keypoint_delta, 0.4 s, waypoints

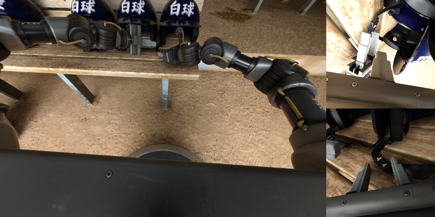R 4 377 576, -51 44 74, 83 0 56, 42. L -48 316 548, 81 39 44, 9 -82 57, 0. Head 4 59. Camera 394, 0 86 52, 100 0 0

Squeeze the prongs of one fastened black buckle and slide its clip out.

R500500500533500522467500477 L500500500
